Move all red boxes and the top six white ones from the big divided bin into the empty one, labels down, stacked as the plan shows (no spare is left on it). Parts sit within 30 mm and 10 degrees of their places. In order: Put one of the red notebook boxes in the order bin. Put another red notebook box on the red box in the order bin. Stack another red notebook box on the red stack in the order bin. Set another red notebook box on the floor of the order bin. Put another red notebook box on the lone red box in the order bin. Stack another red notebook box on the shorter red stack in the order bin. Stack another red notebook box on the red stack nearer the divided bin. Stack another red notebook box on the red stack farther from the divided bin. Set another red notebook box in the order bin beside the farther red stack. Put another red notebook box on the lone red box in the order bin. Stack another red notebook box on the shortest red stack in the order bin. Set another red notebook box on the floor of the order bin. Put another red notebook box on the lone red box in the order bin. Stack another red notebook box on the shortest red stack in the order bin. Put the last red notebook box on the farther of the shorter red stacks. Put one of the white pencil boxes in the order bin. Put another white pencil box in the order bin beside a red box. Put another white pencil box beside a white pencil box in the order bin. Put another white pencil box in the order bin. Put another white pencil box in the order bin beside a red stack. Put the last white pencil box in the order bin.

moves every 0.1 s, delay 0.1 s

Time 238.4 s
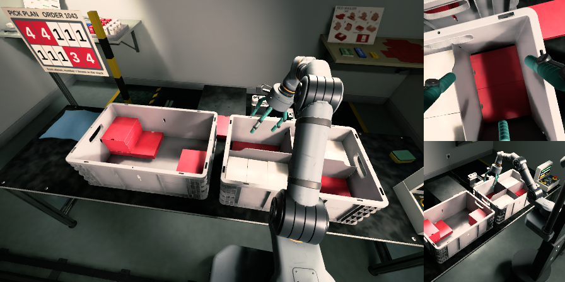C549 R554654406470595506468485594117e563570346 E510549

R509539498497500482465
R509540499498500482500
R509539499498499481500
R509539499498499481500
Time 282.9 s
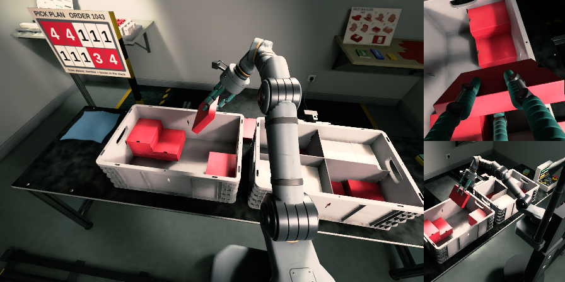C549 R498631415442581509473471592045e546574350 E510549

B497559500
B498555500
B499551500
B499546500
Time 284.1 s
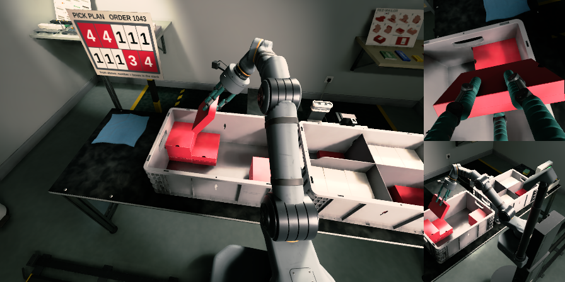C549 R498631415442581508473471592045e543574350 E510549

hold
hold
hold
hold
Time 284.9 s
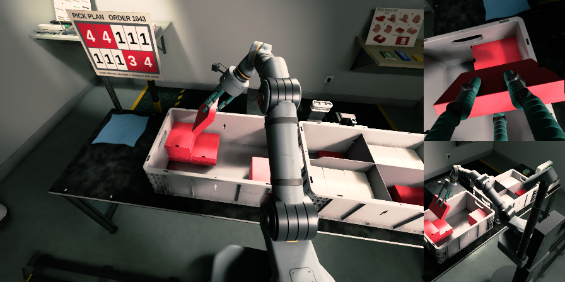C549 R497636415442581508473471592045e542574351 E510549

R498551504
R498551504
R497546503
R498535502
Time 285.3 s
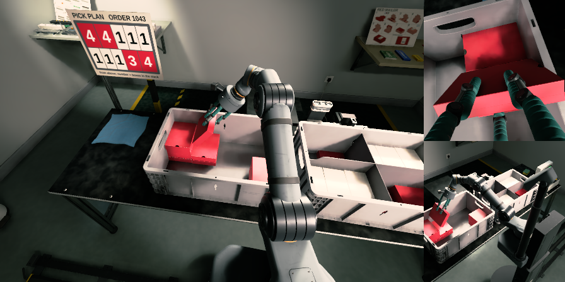C549 R496657417441581508473471592045e541580354 E510549

R498526501
R498521500
R497520499
R498519500
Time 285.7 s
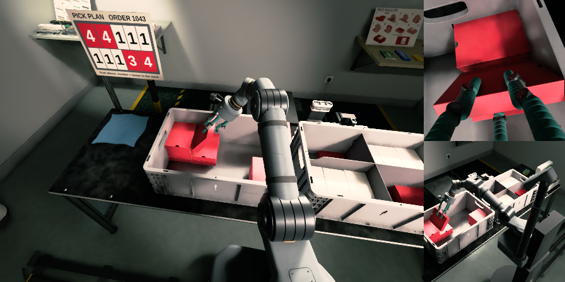C549 R495669417442581508473471592045e540586357 E510549

R498517500
R499510500
hold
R500500500
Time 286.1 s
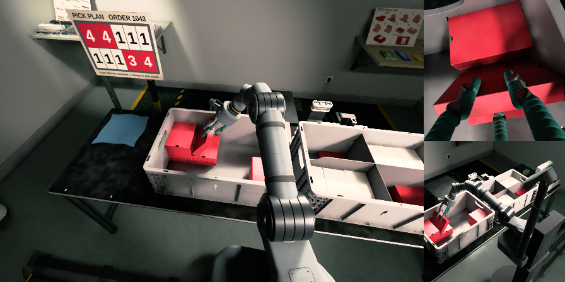C549 R494675417442581508473471592045e540590358 E510549

hold
R500500500500500500540
R500501500500500499540
R501501500500500499540
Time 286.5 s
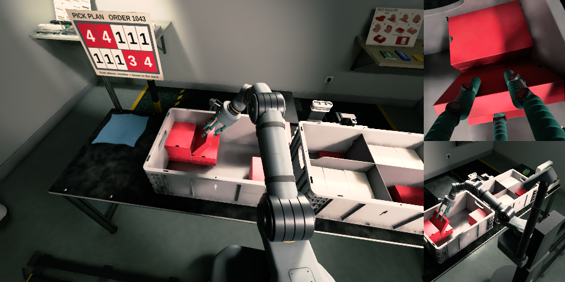C549 R494675418442581508473471592049e540590359 E510549

R501501500500500499540
R501501500500500499540
R501501499500500498540
R501501499500500498540
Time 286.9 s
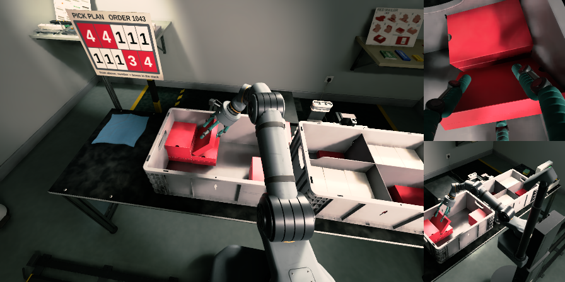C549 R495676418443582508473472592083e539590359 E510549

R501501500500500499540
R502501500499500499532
R502503500499500497500
R501507500500500495500
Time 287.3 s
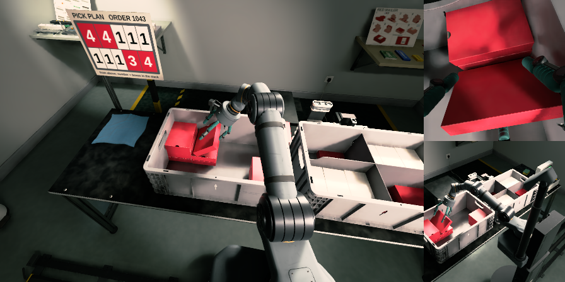C549 R495676417445583507472473592118e539590359 E510549

R499511500500500495500
R500514500499500495500
R499517500499500495500
R498520500499500495500
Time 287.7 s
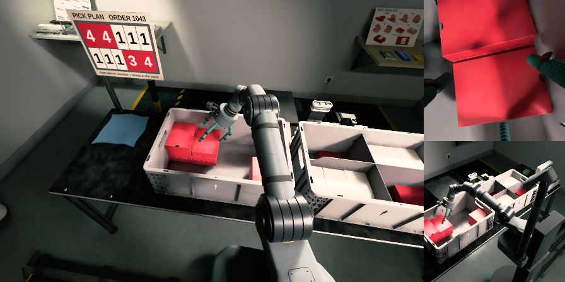C549 R495681417451587507470476592128e536592359 E510549

R496521500500500496500
R495519501
R497513501
R498508500
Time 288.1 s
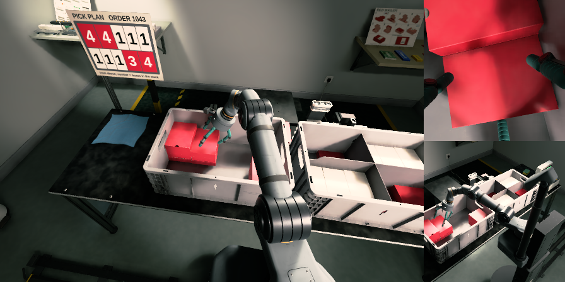C549 R495689418456590506469479593125e533597361 E510549

R499505500
R502503500
R506501499
R511499499
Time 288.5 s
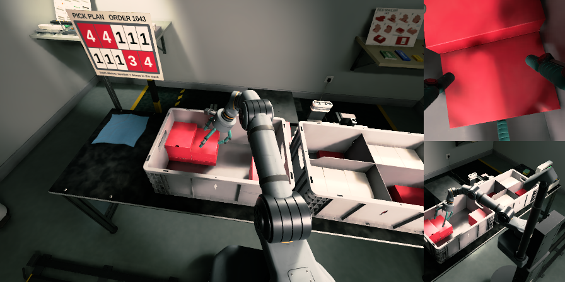C549 R496690417456590506469478592125e534597361 E510549

R514493499500500501500
R513488498
R509481497500500499500
R507473495499500498500
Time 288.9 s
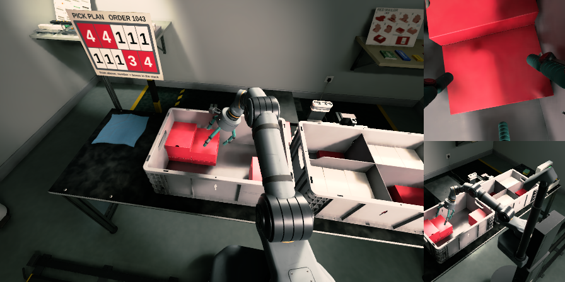C549 R501686416455589506469478592127e537594360 E510549

R506464494499500497500
R508458493499500496500
R508456493499499496500
R508456493499499496500
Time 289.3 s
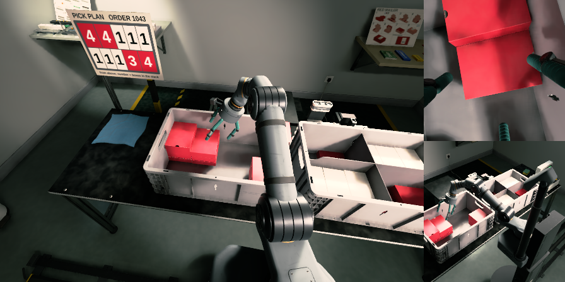C549 R505670414459591506468480593128e538583356 E510549

R507458493499500496500
R507461494499500496500
R506469495498500497500
R504478497498500498500
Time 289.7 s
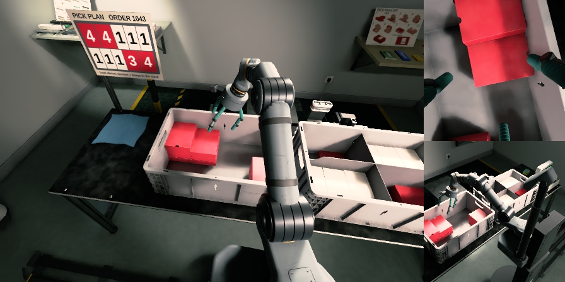C549 R508653411465593506467482593128e538573350 E510549

R502489499
hold
hold
R508500498502490498460
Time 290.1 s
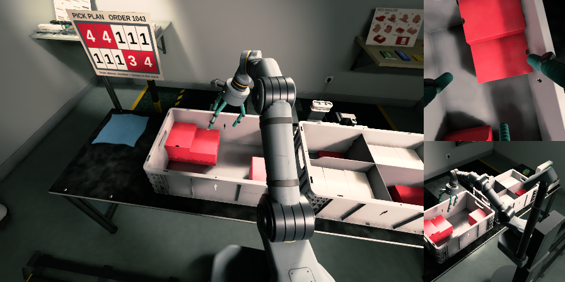C549 R508649410466594504467484593128e538572349 E510549

R516500496503479495460
R523500495504472494460
R525500495504468494460
R526500495504467493461
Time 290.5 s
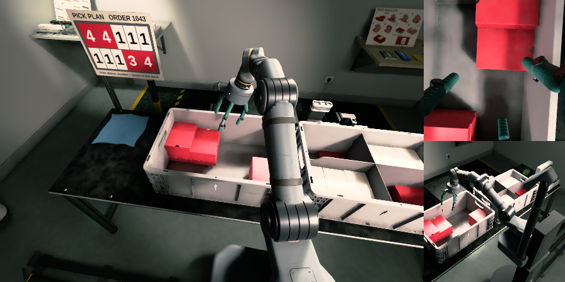C549 R516649409472596499438482577108e540574350 E510549

R527500495504466493500
R527500495504466493500
R527500495503466493500
R526500495503466493500
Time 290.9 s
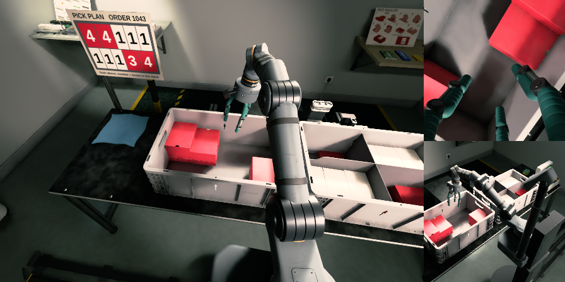C549 R527649407483598495407486535074e544576352 E510549

R528500495502466493500
R527499495501466494500
R528499496500466494500
R527500496499466494500
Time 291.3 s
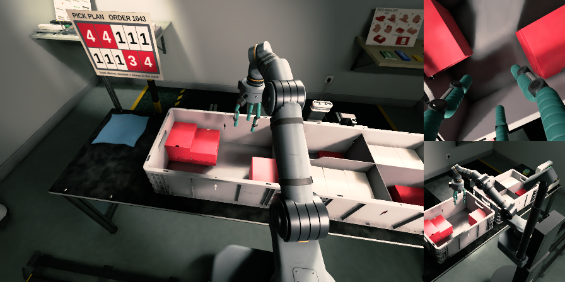C549 R539648405496600493401495485074e546576352 E510549

R527500496498466495500
R527500497497466495500
R528499498496466495500
R527499498494466495500
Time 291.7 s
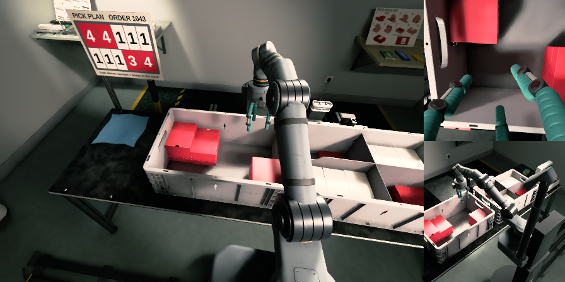C549 R551648403507599491422500438074e548575351 E510549

R528499498493466495500
R527500498493466495500
R528499498493466495500
R527499499492466495500
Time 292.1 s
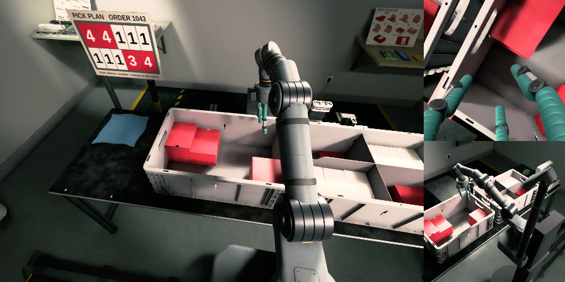C549 R563648402519598489462497408074e551577352 E510549

R527499500492467495500
R526500500492468494500
R525499499493470495500
R520499499494476496500
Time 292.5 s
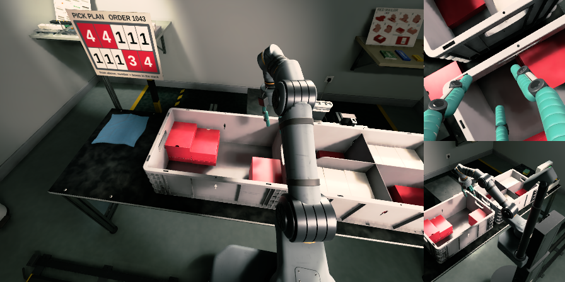C549 R575648402532594490510487401074e552575351 E510549

R514499500496482497500
R507500501498490498500
hold
hold
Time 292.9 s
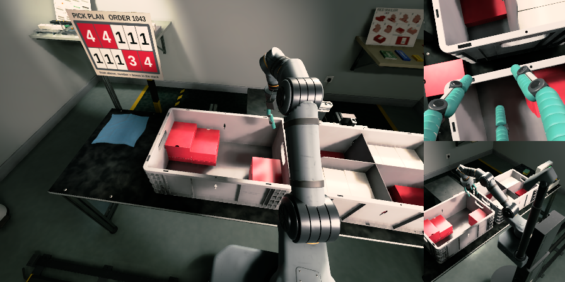C549 R580647402537593493531481407074e554573349 E510549

hold
B500497500
B500488500
B501475500
B501461500
